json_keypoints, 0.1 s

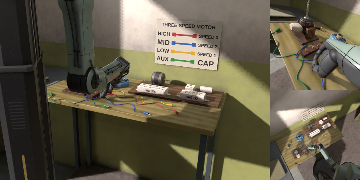R 172 428 816, -34 1 -94, 5 100 0, 0, tips 23 47 128, 25 63 131, 8 54 76, -14 52 68. Base. Camera 99 -926 1330, 18 93 -33, 98 -18 2
{"arm": {"points": [213.0, 426.1, 928.5, 171.8, 417.8, 815.7, 172.7, 437.8, 815.6], "thumb": [22.9, 46.8, 128.3], "index": [25.0, 62.9, 131.0], "middle": [8.1, 53.8, 76.0], "ring": [-14.2, 52.2, 67.6]}, "base": [0.0, 0.0, 0.000]}

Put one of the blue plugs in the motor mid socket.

{"arm": {"points": [204.6, 423.4, 948.4, 163.2, 415.0, 835.6, 164.1, 435.0, 835.6], "thumb": [22.9, 49.8, 127.3], "index": [26.0, 59.9, 129.0], "middle": [8.1, 53.8, 78.0], "ring": [-13.2, 51.2, 68.6]}, "base": [-0.2, 0.0, 0.000]}
